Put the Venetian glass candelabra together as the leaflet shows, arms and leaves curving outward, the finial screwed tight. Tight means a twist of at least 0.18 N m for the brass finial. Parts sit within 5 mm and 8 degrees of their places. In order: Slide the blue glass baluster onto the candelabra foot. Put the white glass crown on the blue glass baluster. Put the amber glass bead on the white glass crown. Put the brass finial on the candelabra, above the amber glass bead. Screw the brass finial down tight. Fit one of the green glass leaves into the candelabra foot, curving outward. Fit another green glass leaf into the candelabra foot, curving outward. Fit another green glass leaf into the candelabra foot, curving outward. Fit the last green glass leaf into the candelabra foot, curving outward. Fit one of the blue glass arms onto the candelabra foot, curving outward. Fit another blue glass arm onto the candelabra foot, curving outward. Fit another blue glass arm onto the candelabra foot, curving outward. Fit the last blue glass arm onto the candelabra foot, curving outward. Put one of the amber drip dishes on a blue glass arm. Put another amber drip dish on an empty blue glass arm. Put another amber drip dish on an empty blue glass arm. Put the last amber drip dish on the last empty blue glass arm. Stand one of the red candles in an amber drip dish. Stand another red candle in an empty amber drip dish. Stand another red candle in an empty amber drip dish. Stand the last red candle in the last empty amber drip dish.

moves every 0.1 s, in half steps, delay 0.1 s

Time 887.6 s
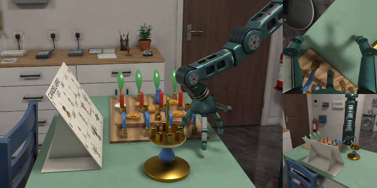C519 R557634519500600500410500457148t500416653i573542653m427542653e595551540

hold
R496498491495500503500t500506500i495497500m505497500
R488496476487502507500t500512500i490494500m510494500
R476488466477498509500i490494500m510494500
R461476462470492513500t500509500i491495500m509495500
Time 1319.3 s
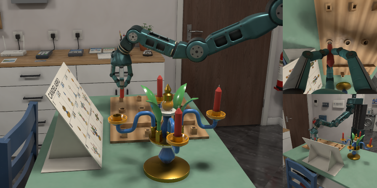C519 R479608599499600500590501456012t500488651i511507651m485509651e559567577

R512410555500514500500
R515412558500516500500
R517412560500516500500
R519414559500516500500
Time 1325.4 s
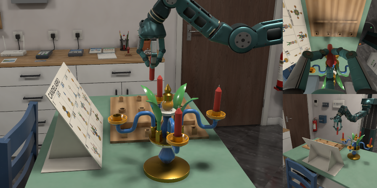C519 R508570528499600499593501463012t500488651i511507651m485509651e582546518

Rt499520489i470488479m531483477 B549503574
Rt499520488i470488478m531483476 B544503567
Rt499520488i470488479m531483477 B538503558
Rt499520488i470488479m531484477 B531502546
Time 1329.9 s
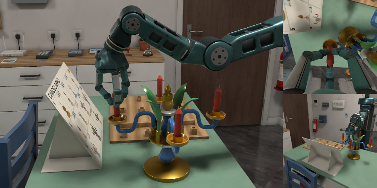C519 R483585475507600497596492475012t500488651i511507651m485509651e555551487

R496502501500500492500t499519489i470489479m531484476
R498502500t499519489i470489479m531484476
R500504500500500498500t499519489i470489479m531484476
Rt499519489i470489479m531484477
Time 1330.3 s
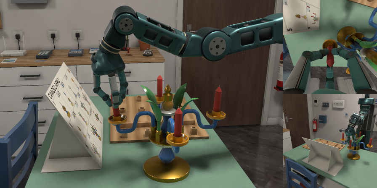C519 R483585475513599498596487475012t500488651i511507651m485509651e554544487

Rt499519489i470489479m531484477
Rt499519489i470489479m531484477
Rt499519489i470489479m531484476
Rt499515491i476490484m526486482
Rt500506497i490497495m511494495
R500500500500498500500t500499500i501500500m500500501
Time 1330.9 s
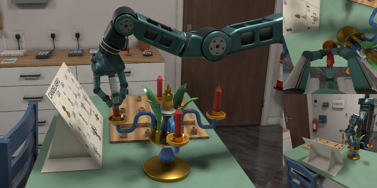C519 R483586475513599498596487475012t500488651i512507651m485509651e554545487

Rt500499500m499501500
R500500500500500500500t500498500i501501500m499501500
Rt500498500i501501500m499501499
Rt500494500i505503500m496502500
Rt500490500i510506500m491505500
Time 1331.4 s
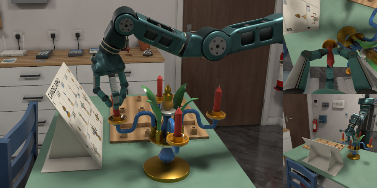C519 R483586475513599498596487475018t500485652i514508652m482510652e554545487

R500498500i508505500m492504500
R500482500t500494501m496502501
R500460502t500497501m501500501
R500444502
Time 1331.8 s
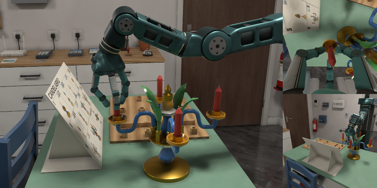C519 R483585475513599498596487475036t500476652i522513652m475514652e553544487

R500438502
R498432511500502498500
R497424521498506498500
R496418536494508499500
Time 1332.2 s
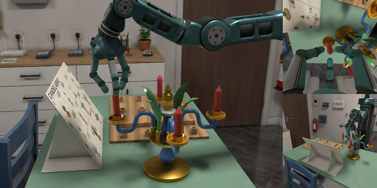C519 R483572475513599498596487475036t500474652i523513652m477513653e552535487

R496418544493508497500
R498428548493508497500
R500444545494508499500
R501472533496506499500
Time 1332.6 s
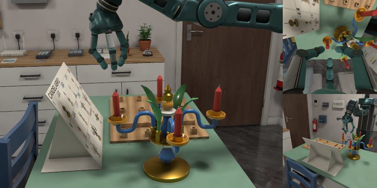C519 R482556483514599493594484470036t500474652i523513652m477513653e551520493

R500492518498504498500
R500504508
hold
R500502500
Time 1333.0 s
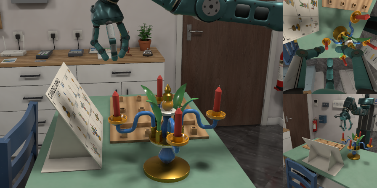C519 R482553488514598490593483467036t500474652i523513652m477513653e551518496

hold
hold
hold
hold
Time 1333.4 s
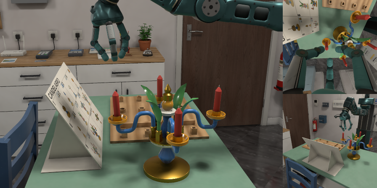C519 R482553488514598490593483467036t500474652i523513652m477513653e550518496

hold
hold
hold
hold
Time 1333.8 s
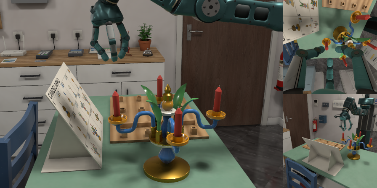C519 R482553488514598490593483467036t500474652i523513652m477513653e550518496

done
